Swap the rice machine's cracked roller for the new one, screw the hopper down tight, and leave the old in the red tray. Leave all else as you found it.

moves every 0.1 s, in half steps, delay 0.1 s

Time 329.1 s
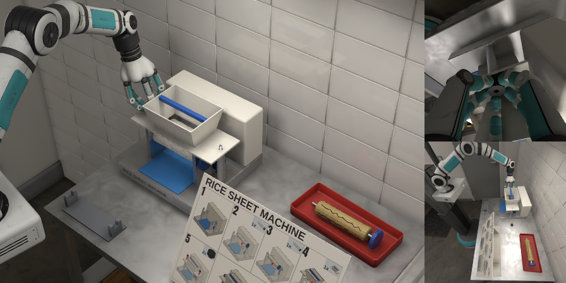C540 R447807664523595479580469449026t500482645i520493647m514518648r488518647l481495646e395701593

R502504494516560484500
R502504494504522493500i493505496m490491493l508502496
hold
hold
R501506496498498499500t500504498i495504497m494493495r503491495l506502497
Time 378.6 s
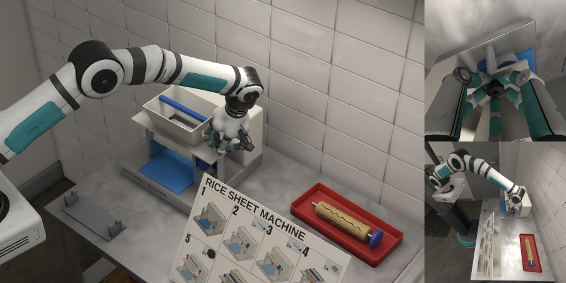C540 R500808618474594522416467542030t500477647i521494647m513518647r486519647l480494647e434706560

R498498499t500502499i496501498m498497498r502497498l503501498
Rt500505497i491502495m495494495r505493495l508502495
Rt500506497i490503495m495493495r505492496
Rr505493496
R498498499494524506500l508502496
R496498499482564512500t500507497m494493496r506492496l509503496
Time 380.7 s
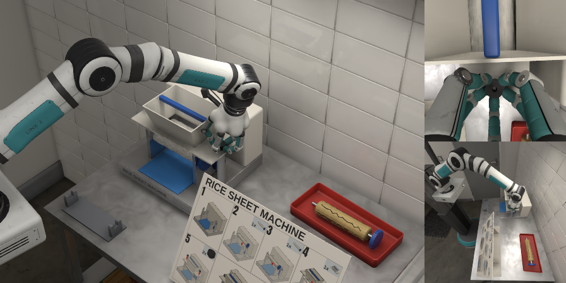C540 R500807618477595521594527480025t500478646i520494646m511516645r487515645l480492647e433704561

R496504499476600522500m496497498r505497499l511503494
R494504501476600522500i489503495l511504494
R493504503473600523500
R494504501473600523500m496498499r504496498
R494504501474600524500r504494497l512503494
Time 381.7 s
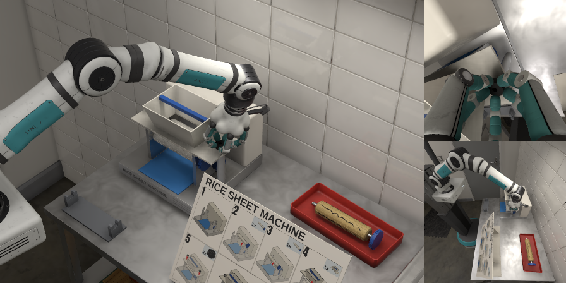C540 R500807618477595522438503422025t500481645i517494645m512517646r487518647l484494645e433704560

R494508501484556513500i492504496m493495496r505492495
R492510502494520506500m493494496r505495497
Rt500501500r504498498
R493510500
Ri494503497m494495497r503498499l504501498
R493510500500496500500t500501500i498501499m498498499r501499500l502500499
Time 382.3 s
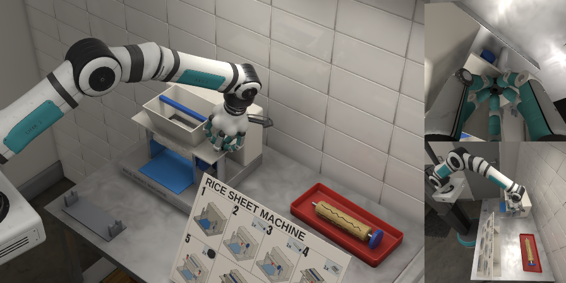C540 R500806618477595522415491449023t500481644i517494645m512517646r488514645l484495645e433704560

R493510500500494500500t500500499i501500500m500501500r500501500l499500500
R492508502502494501500t500499500r500501500
R494508501504488501500t500499500i501500500m501501500r499502500
R497502498515460496500t500498500l498499500
R499498494526430491500t500496500i503499500m502503500r498504501l495499501
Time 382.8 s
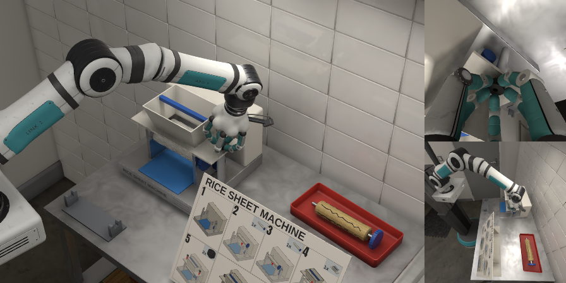C540 R500807618475594523423495436025t500480644i520494645m514518647r487514644l484495644e433705560

R502494494530412484500t500495500i504498500r497506501l494498501
R502494494532408481500t500497500i504497500l496499500
R502494494532406478500t500499501i504498501m501502500l495499501
R501496496532404473500t500498501m501502500r499503501l496499501
R499496497531404472500t500498501i502499501l496499501
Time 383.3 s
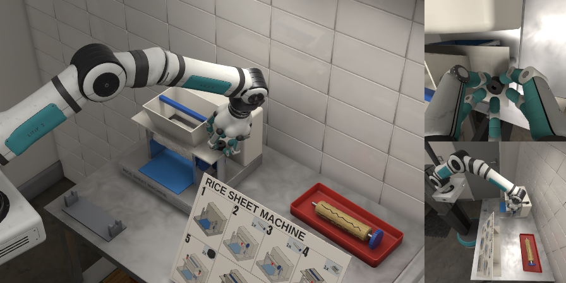C540 R500806617471592526492525403035t500475645i524492645m515521646r485520645l477493645e435707559

R499498497531404472500t500497501m501501500r499502501l497499501
R498498499531402472500t500498501i501500501r499502501l498499501
R498498499531402472500
R498498499531404472500i501500500
R499498497532404473500
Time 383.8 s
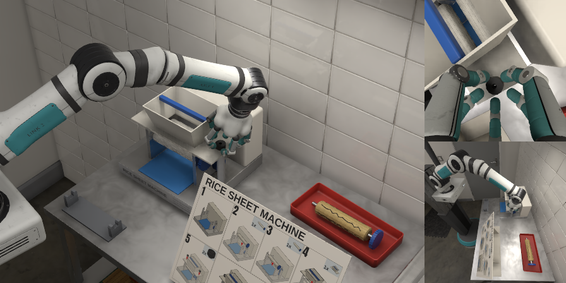C540 R500806617471592526582538457040t500472646i526492647m516523646r484522647l474492646e435707559

R499498497532402473500
R499498497531404472500
R497498498531404472500
R497498498531402472500
R498498499531402472500
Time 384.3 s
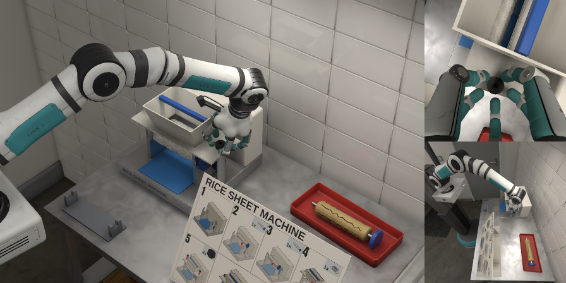C540 R500806617471592526586513550040t500472646i527491646m516523646r484522647l474492646e435707559

R498498499531404472500
R499500497531404472500
R499498497531404472500
R499498497531404472500
R498498499531402472500
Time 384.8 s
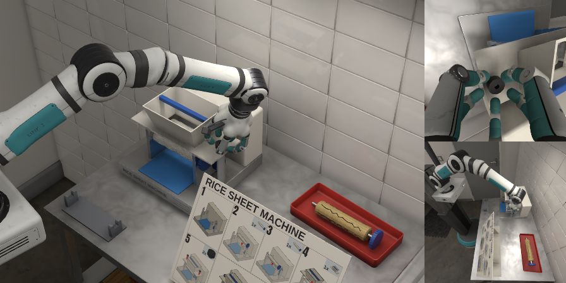C540 R501806617471592526520479596040t500472646i527491646m516523646r484522647l474492646e435707559

R496500499529402471500
R494502501527404470500
R494506501526404469500
R493508503523402470500
R494506501517428478500
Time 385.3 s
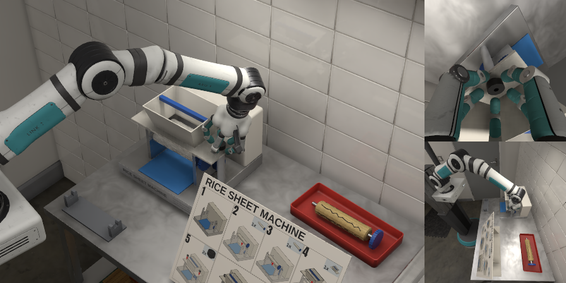C540 R500807618473593524430464562040t500472646i527491646m516523646r484522647l474492646e434706560

R497502501507468490500
hold
R497498498500500500500
hold
hold
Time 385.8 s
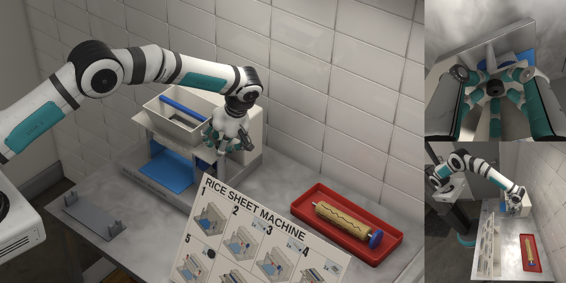C540 R499808618474594522415467542040t500472646i527491646m516523646r484522647l474492646e434706560

Rt500503500i497501500m498497500r502497500l503501500
Rt500504500i496501500m497496500r503496500l505501500
Rt500504500i496501500r503496500
Rt500504500i496501500m497496500r503496500l505502500
Rt500499500i496501500m497496500r503496500l505502500
Rt500499500i496502500m497496500r503496500l505502500
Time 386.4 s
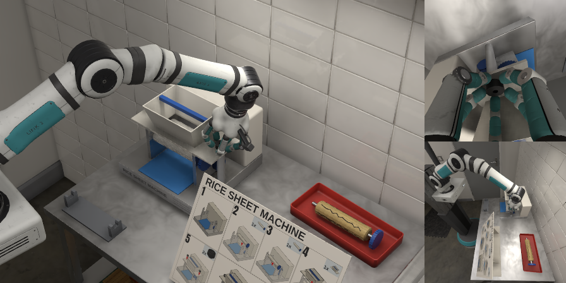C540 R499808618474594522416467542031t500476646i523493646m514519647r486518647l479493647e434706560

Ri496502500m500500499r500500499l500500499
Rt500502500i498501499m498497498r503497498l504501498
Rt500506498i493502496m495493496r505493496l509503496
Rt500507497i491503495m493491495r507491495l511504495
Rt500504498i495502497m495494497r505494497l508503497
hold
R498500499494524506500i495502497
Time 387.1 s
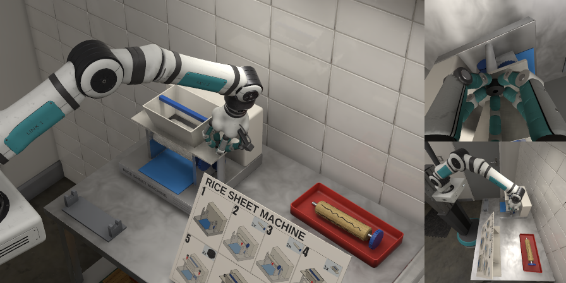C540 R499808618474594522416467542027t500477646i520493646m513517647r488517647l480493647e434706560

R498500499482564512500l508503496
R498500499476588518500i494503497m494494496r504493496l508502496
R497500498475594519500t500504499i493504497m493493496r504492496l509501496
R497500498474594521500t500505498i492505496m491493495r504492496l509501496
R497500498473596523500
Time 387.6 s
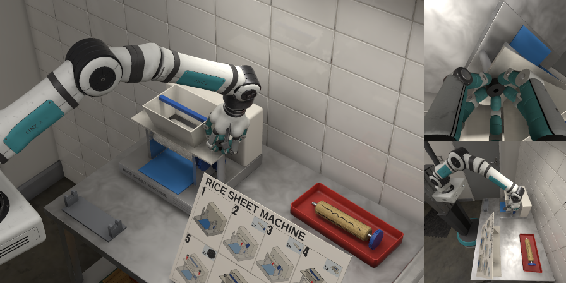C540 R500808618477595522466471590026t500477646i520492647m514516647r489516646l481494646e433704561

R497500498474598524500i491505495l509501496
R495500497476600522500m490493494r503493497
R495500497474600524500r502493497
R494502498476598525500l509500497
R494502498476598525500i490506495m493493495l510500496
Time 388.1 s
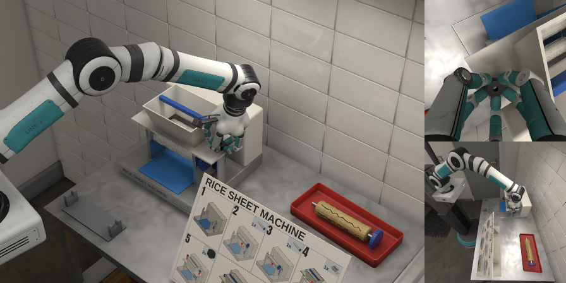C540 R500807618477595521558496581025t500478646i521493647m512516646r490515645l481494646e433704561

R494502498474600524500
R494504498474600524500i492505496r502495499l511500496
R494504498476598525500i492504496
R493504500476598525500
R493504500474600524500m495494497r502495499l512500494
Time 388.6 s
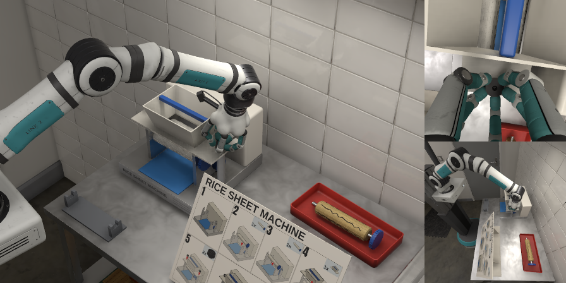C540 R500807618477595521597524499024t500477646i520493646m511515645r489515645l480494647e433704561

R493506500474600524500l513500494
R492506502477598523500r502494498l513501493
R492506502477598523500i493504496r505494496l511504494
R493506503474600524500l511504494
R493506503474600524500
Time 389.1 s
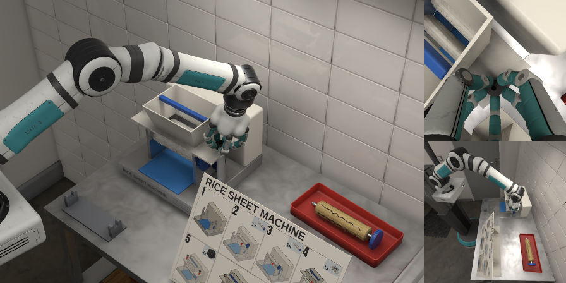C540 R500807617477595521538529412021t500482644i518492645m511514644r489516646l479494648e433704560

R493506503474598524500
R493506503476598525500
R493508503474600524500
R493508503474600524500
R495510504476598522500
